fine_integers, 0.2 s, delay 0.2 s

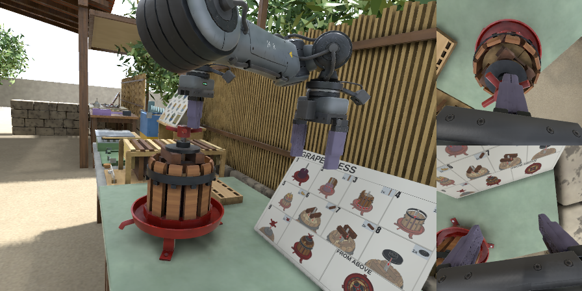R 377 -279 298, 0 0 -100, -14 -99 0, 94. L 219 -5 329, -1 3 -100, -88 -48 -1, 0. Base. Camera -52 -630 396, 49 86 -18, 87 -48 9
37666,-27926,29832,-31321,2232,7,9353,21911,-499,32875,-26778,15916,341,0,0,0,0

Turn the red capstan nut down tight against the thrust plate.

37669,-27921,29815,-31332,2212,12,9353,22661,-1099,32480,-27203,15771,-28,500,0,-7,-1
